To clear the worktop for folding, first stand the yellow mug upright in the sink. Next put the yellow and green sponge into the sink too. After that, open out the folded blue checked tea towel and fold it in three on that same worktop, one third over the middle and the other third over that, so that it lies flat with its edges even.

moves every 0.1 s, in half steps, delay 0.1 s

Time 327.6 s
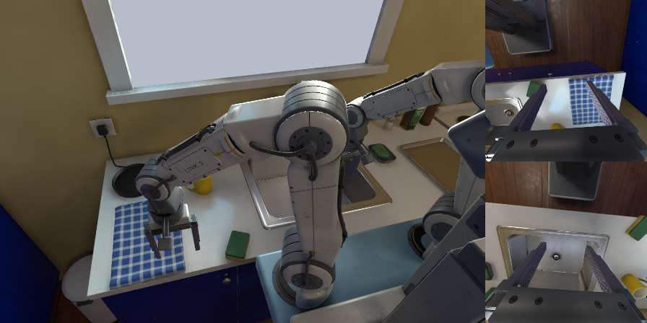C542 R576663408500600500403500475080e615556364 L464658343500600500403500475080e525555331

hold
R512502502500498500500 L500502512
R533504507500494500500 L503506531500498500495
R561506514500490500500 L504512562
R587508521500486500500 L506518588500498500495
R607512526500482500500 L506522607500498500500
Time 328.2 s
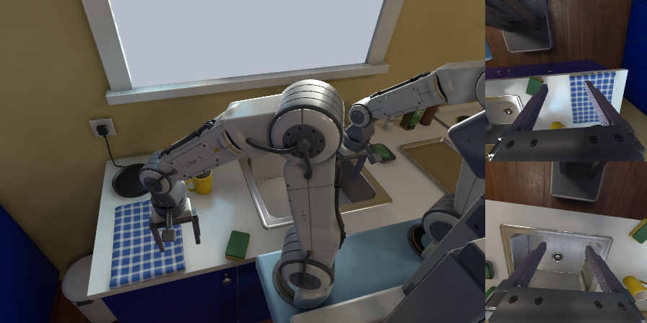C542 R583664409500600500404500471080e617555363 L464659350500600500403500475072e524555332

R617512529500480500500 L508524617500496500497
R620512528501480498500 L508524620
R616512526501480498500 L510524620502496501497
R602512523501484498500 L509524622503496499500
R581510518501486498500 L509524622503496499496
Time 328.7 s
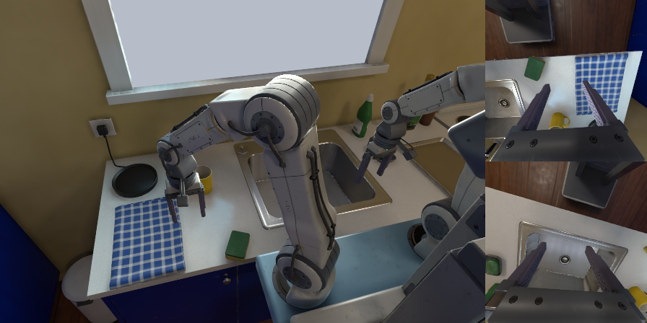C542 R608667415499600500409499458080e623555362 L466664375500600499404499472066e516557341

R552506513 L506526623503496499500
R528502507 L507526621502496501497
L509524622500496500500
L509524622500496500497
R500500500 L509524622500496500500
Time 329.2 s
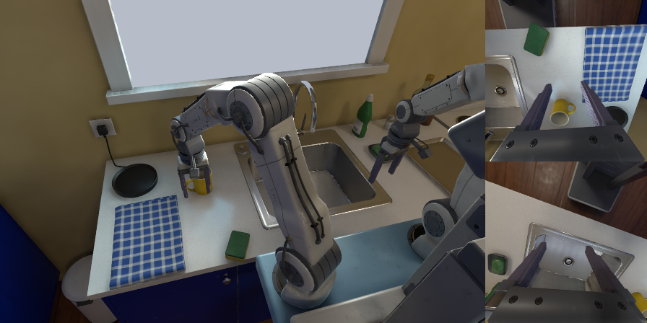C542 R617668417500600500411500453080e624555363 L468670403500600499405500469056e509564357

L507524621502496501496
L507524621503496499500
L507526621503496499497
L509526622503496499500
L509526622502496501500
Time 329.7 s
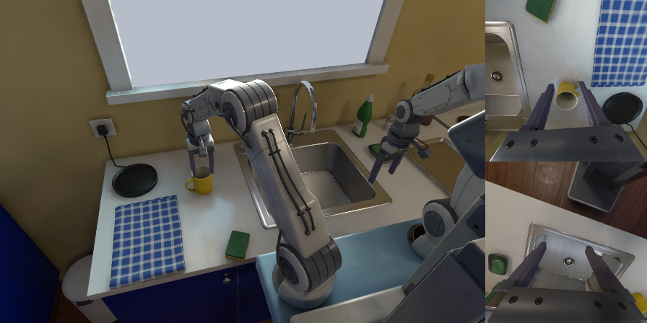C542 R617668417500600500411500454080e624555363 L469675430500600500406500466049e505575374

L507532614502496501500
L507546602500496500500
L504556574
L503558543502498501497
L502542517
